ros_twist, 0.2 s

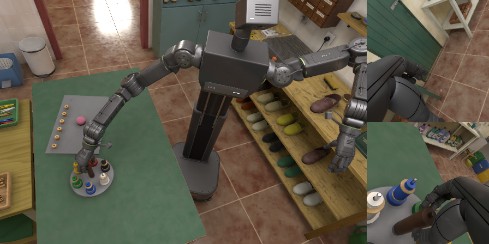R 497 -538 118, -2 0 -100, 94 -35 -1, 33, tips 13 17 104, 20 62 105, 5 62 105, -8 34 54, -18 33 48. L 393 410 443, 0 0 -100, -100 0 0, 81, tips 13 10 103, 18 -89 104, 3 -90 105, -11 -90 102, -24 -88 86. Base. Camera 920 -145 1156, -61 -1 -79, -18 98 12

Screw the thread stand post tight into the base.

right_twist: {linear: {x: -0.002, y: -0.002, z: -0.002}, angular: {x: 0.00, y: 0.02, z: 1.82}}
right_gripper: {position: 0.033}
right_thumb: {thumb_x: 0.000, thumb_y: 0.000, thumb_z: 0.000}
right_index: {index_x: 0.000, index_y: 0.000, index_z: 0.000}
right_middle: {middle_x: 0.000, middle_y: 0.000, middle_z: 0.000}
right_ring: {ring_x: 0.000, ring_y: -0.001, ring_z: 0.005}
right_little: {little_x: 0.000, little_y: 0.000, little_z: 0.000}
left_twist: {linear: {x: 0.002, y: -0.001, z: 0.000}, angular: {x: 0.00, y: 0.00, z: 0.00}}
left_gripper: {position: 0.081}
left_thumb: {thumb_x: 0.000, thumb_y: 0.000, thumb_z: 0.000}
left_index: {index_x: 0.000, index_y: 0.000, index_z: 0.000}
left_middle: {middle_x: 0.000, middle_y: 0.000, middle_z: 0.000}
left_ring: {ring_x: 0.000, ring_y: 0.000, ring_z: 0.000}
left_little: {little_x: 0.000, little_y: 0.000, little_z: 0.000}
cmd_vel: {linear: {x: 0.000, y: 0.000}, angular: {z: 0.00}}
